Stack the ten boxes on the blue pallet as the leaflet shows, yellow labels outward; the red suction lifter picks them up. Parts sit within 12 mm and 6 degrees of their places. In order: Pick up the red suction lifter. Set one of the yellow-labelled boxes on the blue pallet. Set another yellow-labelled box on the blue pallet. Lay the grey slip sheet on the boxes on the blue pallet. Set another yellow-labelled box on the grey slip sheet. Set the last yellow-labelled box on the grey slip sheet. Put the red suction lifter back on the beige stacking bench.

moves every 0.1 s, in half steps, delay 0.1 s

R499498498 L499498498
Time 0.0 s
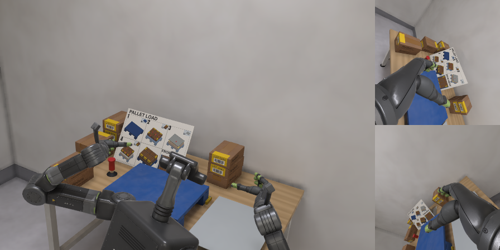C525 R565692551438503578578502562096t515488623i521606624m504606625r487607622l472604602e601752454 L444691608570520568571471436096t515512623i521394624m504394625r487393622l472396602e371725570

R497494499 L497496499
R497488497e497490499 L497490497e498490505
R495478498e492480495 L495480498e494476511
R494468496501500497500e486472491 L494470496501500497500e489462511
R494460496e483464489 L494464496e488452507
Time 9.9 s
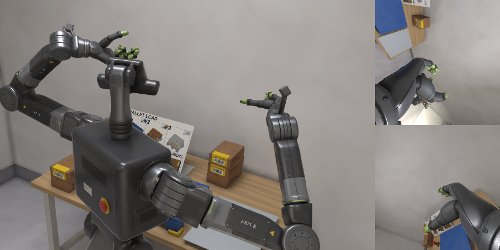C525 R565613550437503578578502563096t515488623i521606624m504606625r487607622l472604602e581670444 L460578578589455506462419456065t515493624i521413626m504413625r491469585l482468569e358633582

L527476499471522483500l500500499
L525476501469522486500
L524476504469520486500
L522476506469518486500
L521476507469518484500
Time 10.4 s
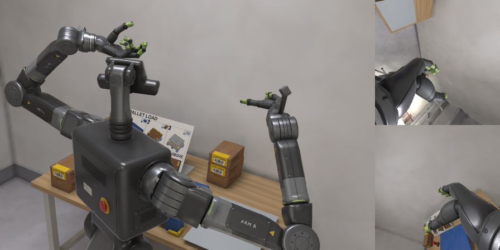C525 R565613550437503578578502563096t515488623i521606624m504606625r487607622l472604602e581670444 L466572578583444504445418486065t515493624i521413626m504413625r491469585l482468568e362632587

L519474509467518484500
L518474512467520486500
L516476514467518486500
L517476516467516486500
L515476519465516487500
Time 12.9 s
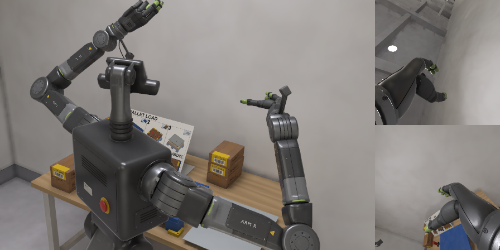C525 R565613550437503578578502563096t515488623i521606624m504606625r487607622l472604602e581670444 L475556627554447565446537576065t515493624i521413626m504413625r491469585l482468568e376639606

L503514563465506485500
L503520565463506485500
L503522565463504485500
L503524565462504483500
L501528566462504483500
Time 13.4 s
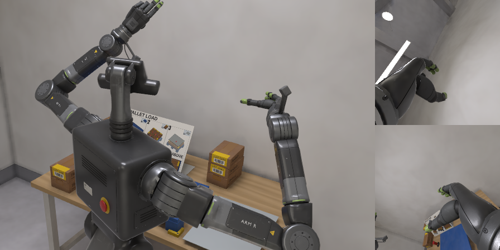C525 R565613551437503578578502563096t515488623i521606624m504606625r487607622l472604602e581670444 L474562644551462577457567561065t515493624i521413626m504413625r491469585l482468568e379643609

L500532566464502483500
L500536566465502485500
L498540567464500483500
L498546567462500483500
L497548565462500483500
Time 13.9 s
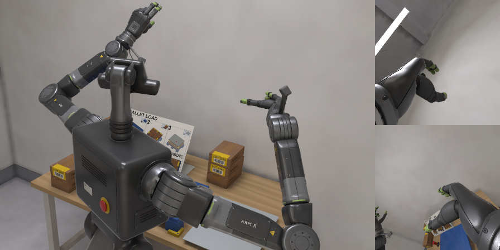C525 R565613551437503578578502563096t515488623i521606624m504606625r487607622l472604602e581670444 L473572662548480586471588537065t515493624i521413626m504413625r491469585l482468568e381648612

L495552566464498483500
L493556564464496483500
L493560564464496483500
L490562561464496483500
L487568559464494483500
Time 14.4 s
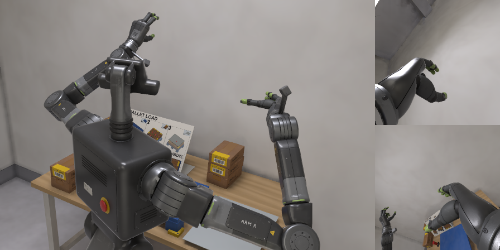C525 R565613551437503578578502563096t515488623i521606624m504606625r487607622l472604602e581670444 L470588679544500590486599507065t515493624i521413626m504413625r491469585l482468568e385657614

L487572558464492483500
L484576556464492483500
L484580554466490482500
L481582551466488482500e514540498
L480586547464488483500
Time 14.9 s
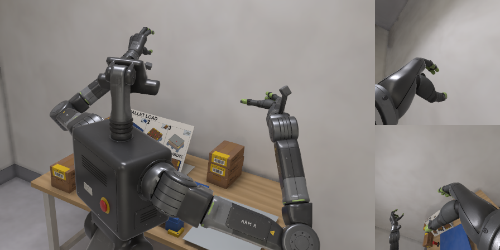C525 R565613551437503578578502563096t515488623i521606624m504606625r487607622l472604602e581670444 L465609693539520590503597477065t515493624i521413626m504413625r491469585l482468568e389668614

L477588544466486482500
L482570532473488487500
L490536515486494494500
hold
hold
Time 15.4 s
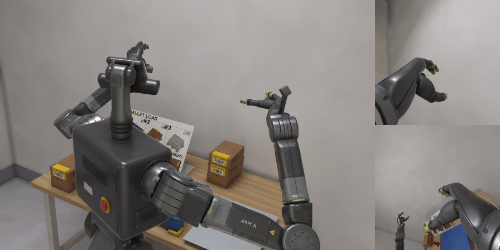C525 R565613551437503578578502563096t515488623i521606624m504606625r487607622l472604602e581670444 L461624700536532588515591460065t515493624i521413626m504413625r491469585l482468568e392674613

L501496496
hold
hold
L501496496
L500496494
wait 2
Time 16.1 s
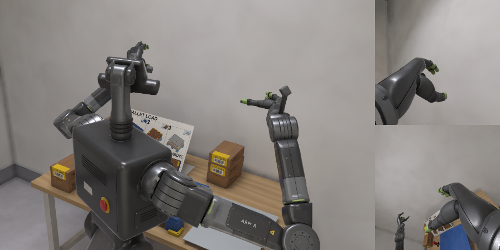C525 R565613551437503578578502563096t515488623i521606624m504606625r487607622l472604602e581670444 L461623699535532588514591461065t515493624i521413626m504413625r491469585l482468568e391674613

hold
L487538512488492493500e503516495
L473578524475486486500e508534490
L467604530466482482500e511546487
L466604528467482484500e515548486
L465602522469480486500e515544486
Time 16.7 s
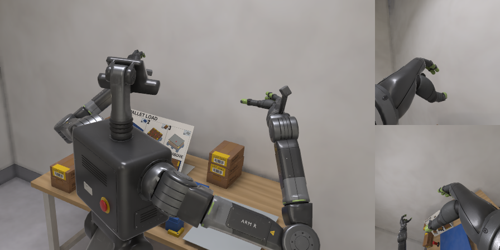C525 R565614551437503578578502563096t515488623i521606624m504606625r487607622l472604602e581670444 L456639704531544584527581448065t515493624i521413626m504413625r491469585l482468568e393682611

L463602516469478486500e512540484
L461602509470476488500e512540482
L460602505472476487500e509538481
L457602501472474489500
L455602496472474489500
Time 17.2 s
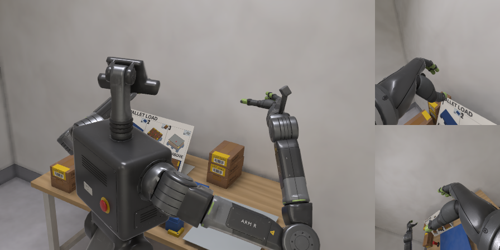C525 R565613551437503578578502563096t515488623i521606624m504606625r487607622l472604602e581670444 L445667707523561576548561437065t515493624i521413626m504413625r491469585l482468568e396693606

L454600490473474491500
L451600487475472492500e506532476
L449596481476472494500e502528477
L448596475476470494500e501530475
L446594471476470494500e503530474
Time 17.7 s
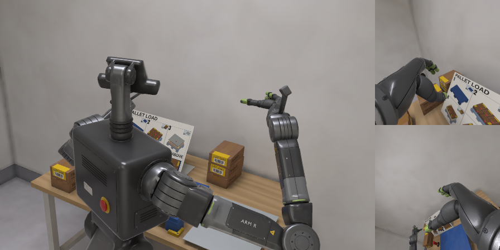C525 R565613551437503578578502563096t515488623i521606624m504606625r487607622l472604602e581670444 L433693703512575565567542439065t515493624i521413626m504413625r491469585l482468568e398701600

L445594467478470496500e505530472
L449594464479472498500e502528470
L456596467481474499500e504528470
L471602477488482501500e504528470
L486610487e508528469
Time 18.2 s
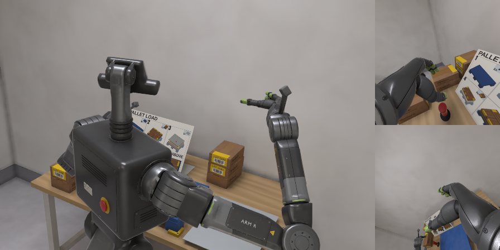C525 R565613551437503578578502563096t515488623i521606624m504606625r487607622l472604602e581670444 L420718695501585552582529451065t515493624i521413626m504413625r491469585l482468568e399709592

L496616495e510528470
L499612498e513524473
L499596498e514520482
L499570498e513514488
L501536498e507506494
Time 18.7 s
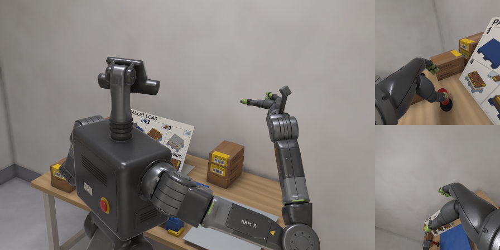C525 R565613551437503578578502563096t515488623i521606624m504606625r487607622l472604602e581670444 L419745694499586551582529452065t515493624i521413626m504413625r491469585l482468568e402714587

L501512498
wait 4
L500498500
hold
L500498500
hold
hold
L502520499
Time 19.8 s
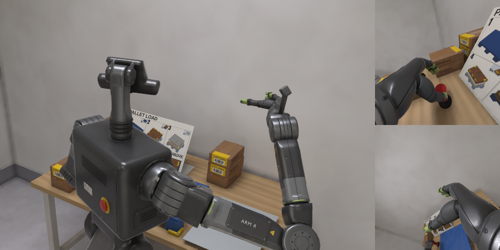C525 R565613551437503578578502563096t515488623i521606624m504606625r487607622l472604602e581670444 L419749694499586551582529452065t515493624i521413626m504413625r491469585l482468568e402714587

L502544501
L502560499
L500556500
L501552498499498498500
L502544499
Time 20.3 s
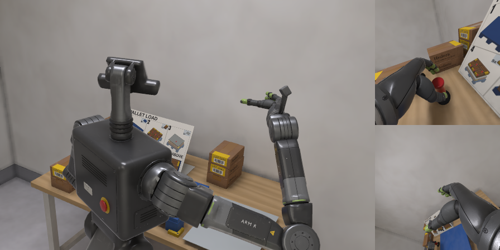C525 R565613551437503578578502563096t515488623i521606624m504606625r487607622l472604602e581670444 L419760694499586551583529452065t515493624i521413626m504413625r491469585l482468568e407716586

L506528507500500500500
L509516512
hold
L503500503
hold
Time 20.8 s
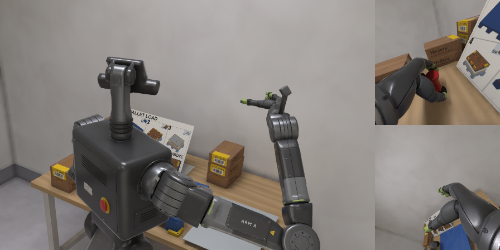C525 R565613551437503578578502563096t515488623i521606624m504606625r487607622l472604602e581670444 L420766696500586551583529452065t515493624i521413626m504413625r491469585l482468568e410716588

hold
Lt500492500i500507500m500508500
Lt500477500i501513501m499510502
Lt499473500i502514500m499513499
Lt502467493i502516498m500515496
Lt505468490i501516497m501515495
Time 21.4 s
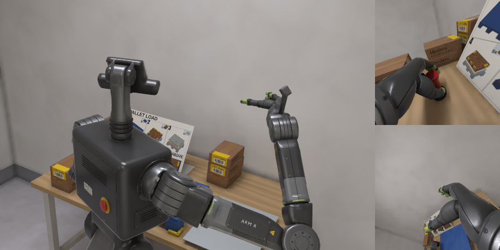C525 R565613551437503578578502563096t515488623i521606624m504606625r487607622l472604602e581670444 L420766696500586551583529452030t514470625i522426626m503425625r491469585l482468568e410716588

Lt506468486i500516496m501515494
Lt503469484i499515495m502515494
Lt499469482i498515495r499500501
Lt495469479i498515494m501514494r499499503
Lt493468478i497514494r499499504
